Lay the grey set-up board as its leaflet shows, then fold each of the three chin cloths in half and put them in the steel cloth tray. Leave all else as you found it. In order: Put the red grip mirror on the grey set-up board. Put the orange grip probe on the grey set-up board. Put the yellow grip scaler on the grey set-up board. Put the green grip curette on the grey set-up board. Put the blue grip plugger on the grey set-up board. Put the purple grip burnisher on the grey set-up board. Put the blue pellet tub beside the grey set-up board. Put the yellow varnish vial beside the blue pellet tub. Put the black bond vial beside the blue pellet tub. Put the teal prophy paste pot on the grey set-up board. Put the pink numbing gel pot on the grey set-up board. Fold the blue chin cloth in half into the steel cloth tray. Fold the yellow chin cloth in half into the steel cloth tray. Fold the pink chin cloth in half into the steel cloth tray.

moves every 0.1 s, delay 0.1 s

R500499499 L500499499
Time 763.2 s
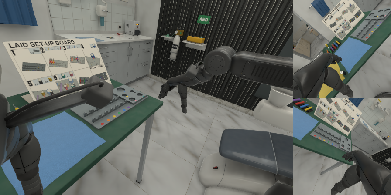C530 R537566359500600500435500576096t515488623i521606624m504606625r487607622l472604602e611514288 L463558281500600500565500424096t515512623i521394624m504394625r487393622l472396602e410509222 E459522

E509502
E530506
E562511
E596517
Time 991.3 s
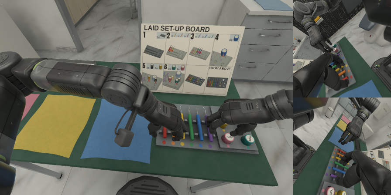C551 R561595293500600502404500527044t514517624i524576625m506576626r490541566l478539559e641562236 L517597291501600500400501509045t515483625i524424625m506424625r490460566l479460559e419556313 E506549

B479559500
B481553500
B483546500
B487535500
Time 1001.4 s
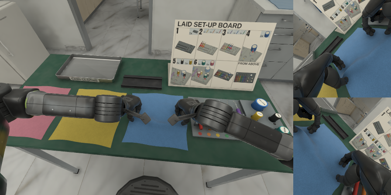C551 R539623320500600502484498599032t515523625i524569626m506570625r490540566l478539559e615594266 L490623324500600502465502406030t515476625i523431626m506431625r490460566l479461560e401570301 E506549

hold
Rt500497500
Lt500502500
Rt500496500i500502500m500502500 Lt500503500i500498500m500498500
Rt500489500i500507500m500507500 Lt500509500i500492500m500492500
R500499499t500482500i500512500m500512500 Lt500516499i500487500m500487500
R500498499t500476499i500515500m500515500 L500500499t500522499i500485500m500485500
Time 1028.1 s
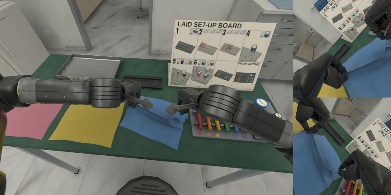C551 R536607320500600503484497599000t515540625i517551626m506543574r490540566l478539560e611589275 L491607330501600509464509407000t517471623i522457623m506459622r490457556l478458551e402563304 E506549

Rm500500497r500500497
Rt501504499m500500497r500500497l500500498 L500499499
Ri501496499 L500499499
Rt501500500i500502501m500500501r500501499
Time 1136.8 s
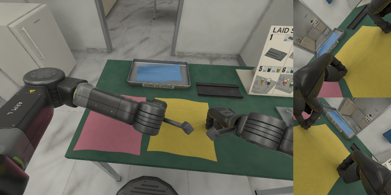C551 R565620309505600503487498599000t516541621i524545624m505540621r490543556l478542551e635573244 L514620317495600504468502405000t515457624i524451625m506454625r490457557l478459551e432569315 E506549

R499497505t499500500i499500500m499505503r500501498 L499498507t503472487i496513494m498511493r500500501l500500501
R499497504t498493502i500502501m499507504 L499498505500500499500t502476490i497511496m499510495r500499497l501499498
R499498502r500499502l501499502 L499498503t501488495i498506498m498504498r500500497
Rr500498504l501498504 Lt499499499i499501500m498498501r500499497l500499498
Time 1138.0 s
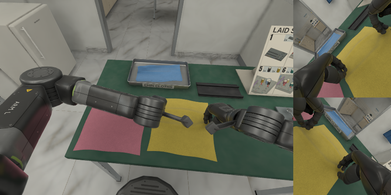C551 R565619312505600502487499599013t515531624i524559626m505560625r490540564l479539558e634574246 L514619320495600503468502405000t516459623i525446626m505446625r490459561l479460555e431569315 E506549

Ri499510500 Lt500514500i499486499m500487500r500500502
Lm500495500r500500502l500500502
Rm500501500
Lt499500500i499500500m501500500r500500501l500501501
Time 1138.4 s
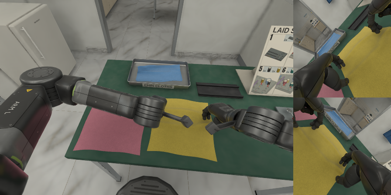C551 R565619312505600502487499599040t514519625i524574625m506574625r490540566l478539560e634574246 L514619320495600503468502405040t516481624i525426626m506425626r490460565l479460558e431569315 E506549

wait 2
R499500500 L499500500
R499501500 L499501500
R499503499 L499503499
R499504499 L499505499
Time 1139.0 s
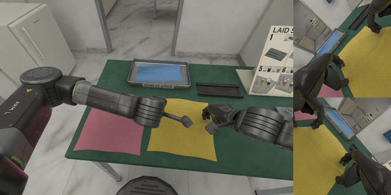C551 R565619312505600502487499599040t514519625i524574625m506574625r490540566l478539560e634574246 L514619321495600503468502405040t515481624i524426626m506425626r490460566l478461559e431569315 E506549

R499505499 L499506499
R499505500 L499505500
R499505500 L499505500
R499505500 L499506500
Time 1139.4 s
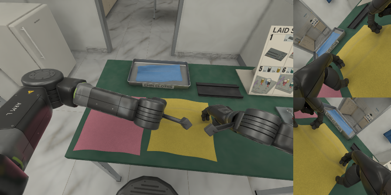C551 R565622312505600502487499599040t514519625i524574625m506574625r490540566l478539560e634575245 L514622320495600503468502405040t515481624i524426626m506425626r490460566l478461559e431570315 E506549

R499505499 L499505499
R499504499 L499504499
R499504499t501500500 L499504499
hold
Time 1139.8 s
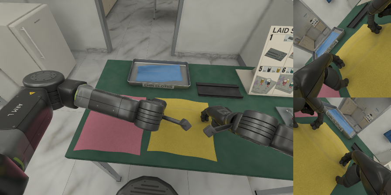C551 R565623312505600502487499599040t514519624i524574625m506574625r490540566l478539560e634576245 L514623321496600504468502405040t514481624i523426626m506425626r490460566l478461559e431571315 E506549

L499504500t501500501
R500504500t502500500
hold
Rt503500500
hold
Lt502501500
Rt502502500i500498500m500497500 Lt501497500i500503500m500503500
Rt501508500i500492500m500492500 Lt501491500i500509500m500509500
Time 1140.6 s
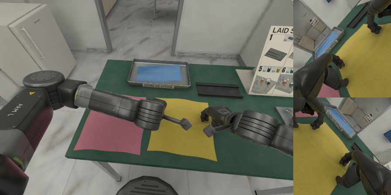C551 R565623312505600502487499599040t514519624i524574625m506574625r490540566l478539560e634576246 L514623321496600503468501405040t514480624i523426626m506426626r490460566l478461559e431571315 E506549

Rt501503500i500497500m500498500 Lt501494499i500503499m500503499
Rt502515498i499494499m500495498r500500499l501500499 Lt502478495i499512498m499509497r500499498l501500498
Rt504528493i498487497m500489496r500500497l501500497 Lt504465488i498516495m499514494r500500497
Rt505537487i498483495m500485494 Lt505463486i498516495m499515494r500500497l501500497
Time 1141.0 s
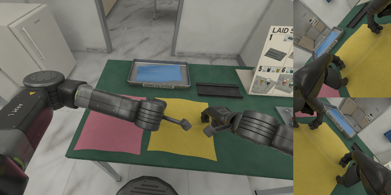C551 R565623312505600502487499599031t513522624i523569625m506567624r490540565l479539559e634576246 L514624320495600503468501405021t514471623i523434624m506435623r490460565l479461558e431571315 E506549

R500504503t505533488i499486496m499488496r500500497l501500497 Lt503479491i499513496m500510496r500500497
Ri499489497m499491497r500500497l501500497 Lt501493498m500505499r500500497l501500498
R499501499t502513494i499491498r500500497 Lt501495499i499508498m500503500r500500497l500500498
Rt501513495m500491497r500500497l500500498 Lt500498500i499506499m500502501r500500497l500500498
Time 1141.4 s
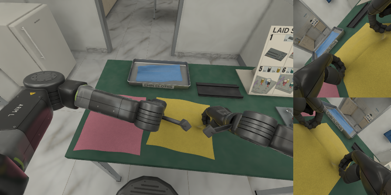C551 R565624312505600502487499599000t517545619i522559623m505558622r490540561l480539555e634576245 L514624321496600504468502405000t517449617i523442623m506446620r490460561l479461555e431572314 E506549

Rt501510497i500492498m500493498r500501497l500500498 Lt499502502i500504500m500500502r500500497l500500498
Rt500504499i500494499m500495499l500501498 Lt499506503i500502500m500498502l500499498
Rt500501501i500496500m500497500r499501498 L498503499t499507504i500501501m500497502r500499498l500499498
R499502499499500500500t499498502i500498501m500498500l500501499 Lt499508504i500500501
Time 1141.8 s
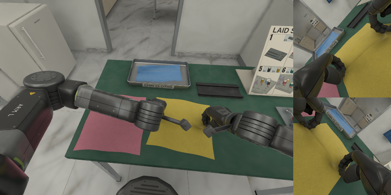C551 R565624312505600502487498599000t516544620i523558623m506557623r491541558l479540553e634576245 L514624321496600504468502405000t516452619i523443624m506445622r491460558l479460553e431572314 E506549

Rt499496502i500499501m501499500r499501499l500501499 Lt499508504i501499501m501498502r499498500l500499500
Rt499496502r500502500 Lr499498501l500499501
Rt499496502m500500501r500501501l500501501 Lt500504501r500499502l500500502
Rt500497501i501501501m500501501r500500502l500500502 Lr500500503l501501503
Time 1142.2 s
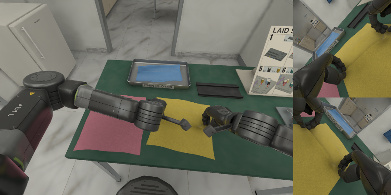C551 R565624312505600502487498599002t515540623i523557624m506556624r490542557l479541552e634576245 L514624321496600504468503405001t515459623i523444624m506443625r490458558l478459553e431572314 E506549

Rt500497501r500499503l500499503 Lt500504501r500501503
Rr500499503l501499503 Ll500500502
R498503498500500500500t500497501r500499503l501499503 L499502498t500506501i500496501m500497500r500500502l500500502
R498502498r500499503 L499501498500500500500t500511502i501492502m500493501r500501503l500501502
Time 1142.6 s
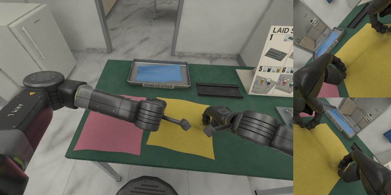C551 R565624313505600503487498599003t516539623i523557625m506557625r490541561l479540555e634576245 L514624321496600504468503405002t515460623i523444624m507443625r490459561l479460556e431572314 E506549

R499501497501500500500l500500502 L499501498501500500500t500513502i501489502m500491501r500502503l501501503e501497501
Rt500497501r500500502 L498500499t500512501i501489501r500501503
Rl500500501 Lt500512501i500490501l500500502
R498501499 Lt499510501i500494500
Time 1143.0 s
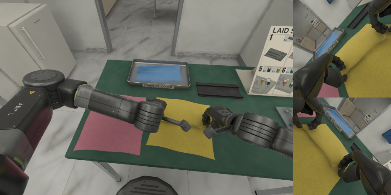C551 R565624312505600504488496599004t516539623i523558625m506557625r490540564l478540557e634576244 L514624321496600505468503405021t516469623i524434625m507434626r490460565l479461559e431571315 E506549

Rr500500501 Lt499509501i500496500
hold
Rl500500501 Li500501500
Lt500503501i500501500m500502499
Lt500495499i500504499m500504498r500499499l500500499
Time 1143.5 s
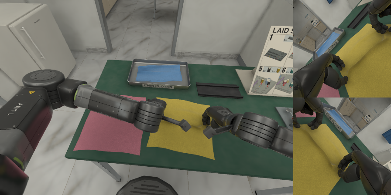C551 R565624312505600504488496599004t515539623i523557625m506557625r490540565l478540558e634576244 L514624321496600505468503405027t515474624i524430625m507433626r490460566l479461560e431571315 E506549

L499501499499500502500t501488498i499506499m499507498r500500497l501500497
Rt500497501 L499501500498500502500t501485497i499507499m499507498
Lt501488497r500500497l501499497
Lt500496499m500502500r500500497
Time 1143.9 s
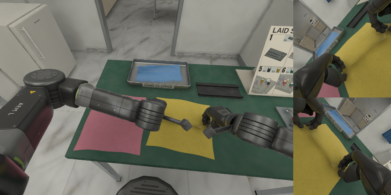C551 R565624312505600504487496599004t515539623i523558625m506557625r490541565l478540559e634576245 L514624321494600503468501405009t516462622i523435625m506441623r490460563l479461557e432570315 E506549

Lt499503501i500502500r500500497l500500498
Lt499505502i500501500m500499501r500500497l500500498
Lt499506502i500500501r500499498
Lm500499501l500499499
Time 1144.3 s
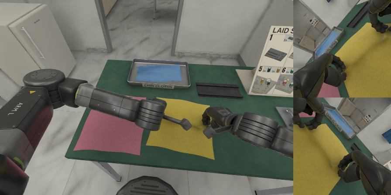C551 R565624312505600504487496599004t515539623i523558625m506557625r490541565l478540559e634576245 L514624321494600503468501405010t515463622i523436625m506441624r490460559l479460554e432570315 E506549

Lr500499501l500500501
Rt501506498i500496499m500496499l501500499 Lt501491498i500505499m500504499r500499502
Rt502518493i498490497m499490496r500500498l501500498 Lt502479493i499511497m500510496r499499501
Rt504529486i497485494m499486493r500500497l501500497 Lt504471487i498517494m500515493r499499498l500499499
Rt504529485i497485493m499486492 Lt503478489l500499498
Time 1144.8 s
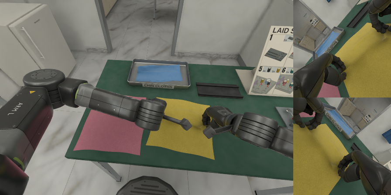C551 R565624312505600504487496599000t515541623i523556625m506555624r490540564l479540558e634576245 L514624321494600503468501405000t516457621i523440625m506445623r490459560l479460555e432570315 E506549

R499501498500500499500i498484493r500500497l500500498 Li498513495m499511495r500499497
Rm498485492r500500497l500500498 L499500499t502480489m498510495l500499498
Rt503529485l500501498 Lt502479489i498514495m498510496r500499498
Ri495484493m496484492r500501497l500501498
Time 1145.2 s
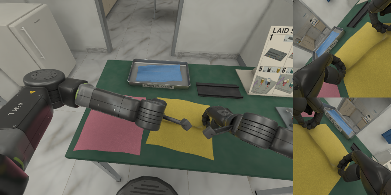C551 R565624312506600505488496599000t517541623i525556625m509555625r490540560l479540555e634576245 L514624321494600503468501405000t517454620i523442624m507450621r490458557l478459552e432570315 E506549

Rl500501498 Lt502479489i497516494m499508497
Rr500501498l500501498 Lt502479489i497516494m499508497l501500499
Rt503530484
Rr499501499l500501499 Lt502478488i497516493m499507496
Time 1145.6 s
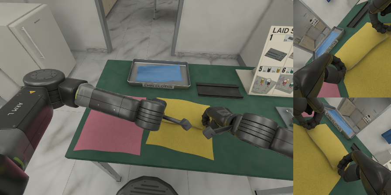C551 R565624312506600505488496599000t517541623i525555625m508555625r490541557l478541552e634576245 L514624321494600503468501405000t518452620i523443625m506454621r490457556l478458551e432570315 E506549

hold
Rr500501499 Lt503486492i497514494m500502499
Rr500501499 Li498515494
hold
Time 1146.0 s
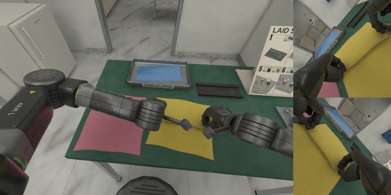C551 R565624312506600505488496599000t517541623i525555625m508555625r490542556l478542551e634576245 L514624320494600503468501405000t516445617i523445624m505460618r490457556l478458551e432570315 E506549

Lt503485491m500503499
Lt502484491
Lt502488494i495512495m500501500l500500501
L500499499t500508502i497499499m501487504r500501502
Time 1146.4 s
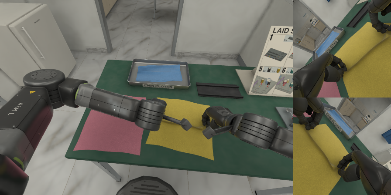C551 R565624312506600505488496599000t517541623i525555625m508555625r490543556l478542551e634576245 L514624321494600503468501405000t516443617i525447624m505460619r490457556l478458551e432570315 E506549

L499497499t500527507i499482502m501469507r500502507l501502505
L499495500t499542508i500477502m501463507r500502508l501502507
L499493500t499539508i501482501l501502506
L499492500t498523501i500489499m500486500r500501503l500501504
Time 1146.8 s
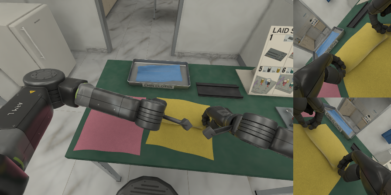C551 R565624312506600505488496599000t517541623i525555625m508555625r490543556l478542551e634576245 L514623320494600503468501405016t516464623i524431626m506435625r490459562l479460556e432570315 E506549

L499492500m500495500r500500502
L499492500t500503499i499497500
L500493501500500501500t500501500
L501494503500500502500
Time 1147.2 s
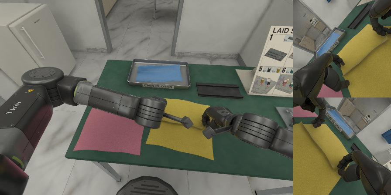C551 R565624312506600505488496599000t517541623i525555625m508555625r490543556l478542551e634576245 L514620320494600503468501405051t515486624i524421625m506420625r490460566l479461560e432569315 E506549

L501495504500500502500
L501496504500500502500
L501497503
hold
